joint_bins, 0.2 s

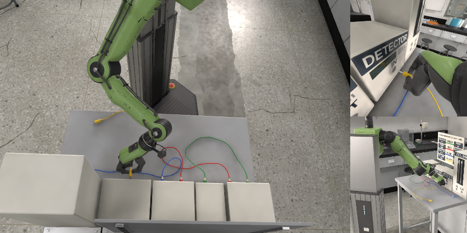R joints -12 45 92 -95 145, 313 -573 42, 27 -33 -90, -68 -73 7, 1, tips 18 35 106, 19 56 108, 6 45 62, -10 43 56. Torso joints 808. Base. Camera 546 -714 1008, -24 40 -88, 76 65 9

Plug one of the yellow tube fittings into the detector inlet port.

133 127 123 127 126 0 128 128 128 128 128 128 128 128 128 128 128 128 128 128 128 128
